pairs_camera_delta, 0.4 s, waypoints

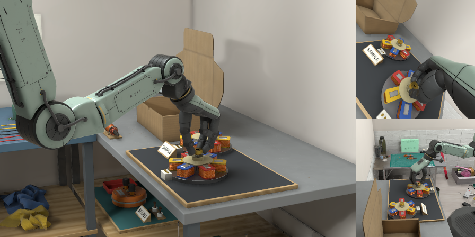R 52 79 1539, 0 97 25, 76 -16 62, 19, tips 20 36 148, 31 75 149, 8 75 149, -14 51 67. Camera 550, 0 -97 -25

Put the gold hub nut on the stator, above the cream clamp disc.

position x=+1 y=+1 z=+0 rotation rx=-0.2 ry=+28.6 rz=+7.5 grip=-15 thumb thumb_x=+1 thumb_y=+13 thumb_z=-3 index index_x=+0 index_y=-5 index_z=-2 middle middle_x=+0 middle_y=-8 middle_z=-3 ring ring_x=+0 ring_y=+0 ring_z=+0
